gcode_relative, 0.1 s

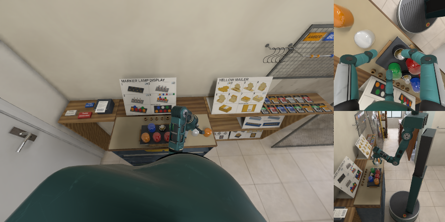R 433 51 124, 0 1 -100, -61 79 1, 65, tips 0 -41 152, 35 20 152, -35 20 152. Base. Head 25 55. Camera 95 31 801, 51 25 -82, 43 -90 0

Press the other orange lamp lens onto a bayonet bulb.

G91 G1 X12.6 Y-19.3 Z-0.1 A0.1 B0.0 C-2.6 S65.4
